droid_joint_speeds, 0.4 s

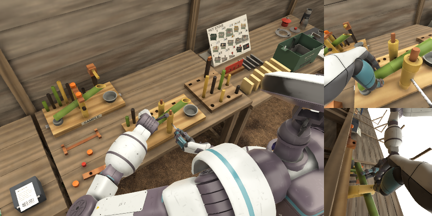R joints 15 33 -57 109 -130 -29 84, 509 61 907, 98 18 2, -17 85 50, 10, tips 22 40 153, 32 71 155, 6 71 154. L joints 41 52 -52 116 26 -60 74, 627 169 890, 6 -32 -94, -99 -16 -1, 33, tips 22 -29 153, 30 -82 155, 6 -82 154. Torso joints 551. Base. Camera -144 451 1985, 60 -26 -76, -39 -92 1

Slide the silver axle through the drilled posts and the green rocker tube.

[0.03, -0.01, -0.01, -0.02, 0.01, 0.00, 0.01, 1.00, 0.004, 0.002, -0.002, 0.000, 0.000, 0.000, -0.001, -0.001, -0.003, 0.00, 0.00, 0.00, 0.00, 0.00, 0.00, 0.00, 0.85, 0.000, 0.000, 0.000, 0.000, 0.000, 0.000, 0.000, 0.000, 0.000, -0.001, 0.000, 0.000, 0.000]
